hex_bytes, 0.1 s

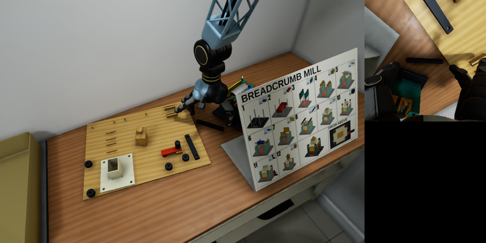R 59 591 553, -1 100 1, -90 -1 44, 125, tips 0 -75 176, 30 124 157, 0 73 179, -30 124 157. Base. Camera 653, -6 74 67, 100 8 0

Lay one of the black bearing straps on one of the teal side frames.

7FE7F880B8008008002C8800800800800800800800800800800800800800800800
